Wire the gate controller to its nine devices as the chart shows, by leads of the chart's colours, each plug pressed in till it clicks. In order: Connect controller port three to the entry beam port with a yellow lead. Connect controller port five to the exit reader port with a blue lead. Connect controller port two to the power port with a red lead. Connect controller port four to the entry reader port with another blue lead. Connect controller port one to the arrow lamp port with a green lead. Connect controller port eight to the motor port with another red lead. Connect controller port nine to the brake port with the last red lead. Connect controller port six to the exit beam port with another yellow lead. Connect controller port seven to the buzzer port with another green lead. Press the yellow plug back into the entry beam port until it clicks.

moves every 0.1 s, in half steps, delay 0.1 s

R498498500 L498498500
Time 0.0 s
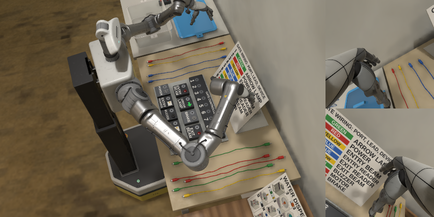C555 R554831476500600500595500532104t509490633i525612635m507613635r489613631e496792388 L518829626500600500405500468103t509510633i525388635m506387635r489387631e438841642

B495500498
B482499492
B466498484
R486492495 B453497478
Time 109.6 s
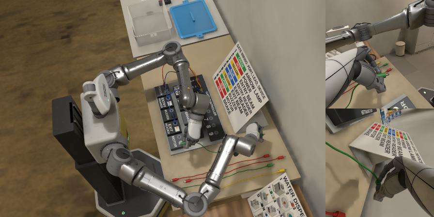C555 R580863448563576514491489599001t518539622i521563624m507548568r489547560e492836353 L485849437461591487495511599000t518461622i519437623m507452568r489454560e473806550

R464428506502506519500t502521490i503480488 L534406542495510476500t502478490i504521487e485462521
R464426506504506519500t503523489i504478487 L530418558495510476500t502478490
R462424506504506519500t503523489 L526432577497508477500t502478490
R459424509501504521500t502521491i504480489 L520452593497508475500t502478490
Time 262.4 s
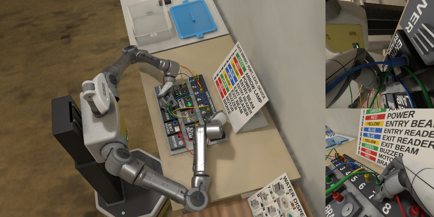C555 R521878487459577549581506558002t518538622i519563623m507549568r489547560e492854363 L466874504539561431585506553000t518461622i519438624m507452568r489453560e404861601

R497520497t503524490 L500492498t501489496i502511495
R498516498t502524490 Lt501489496
Rt502524490 Lt501489496
Rt502524490 Lt501488496i502512494m500500501
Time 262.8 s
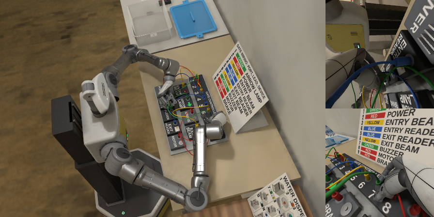C555 R521880487460577549581506558002t518538622i519562623m507549568r489547560e492854363 L466872504539561431585506553001t518462622i519437624m507451567r489453560e404860602

R497514497t502524490
Rt502524490
Rt502524490
Rt502522491i504480488m500499501r500499501
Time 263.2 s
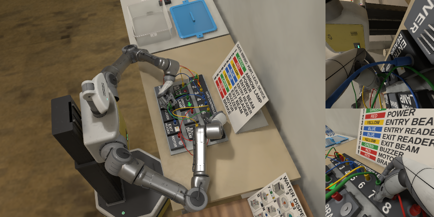C555 R521880487460578549581506558002t518538622i519562623m507549568r489547560e492854363 L466872504539561431585506553001t518462623i519437624m507451568r489453560e404860602

R497512497t501510495i502491494m500498505r500498504
R497510497t499496499i499506499m500500507r500499507
R498508498t498489501i498512501m500499510r500498509
R498504498t498488502i497513502m500499508r500498507
Rt498489501
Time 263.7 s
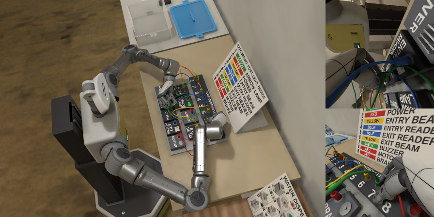C555 R521881487459578548581506558011t517532622i518570623m507547577r489545569e492854363 L466872504539561431585506553001t518462623i519437624m507451568r489453560e404860602

R497498497t499493500m500500502r500499502 L497498497
hold
R504488491
R515468479t500501500
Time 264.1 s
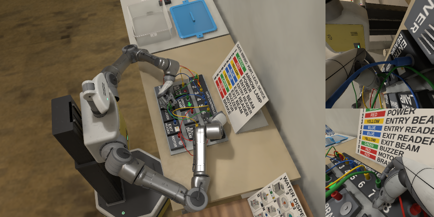C555 R521880486459578548581506558022t515523622i517575623m507547580r489543571e492854363 L466872504539561431585506553001t518462623i519437624m507451568r489453560e404860602

R526446467500498500500
R532426460500494500500t500502500i500499500
R532412460502486500500t500503500
R528404467503478503500
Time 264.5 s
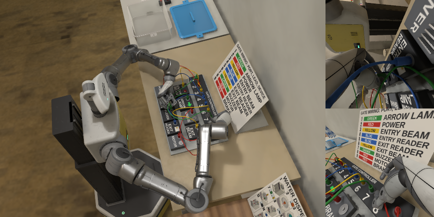C555 R527869480458577547579506561021t515524622i517576624m507547580r489543572e493846359 L466872503539561431585506553001t518462623i519437624m507451568r489453560e404860602

R517398479505470503500t500503500i500499500
R504396491505466503500
R482400500503466503500t500501500
R453414508504466501500
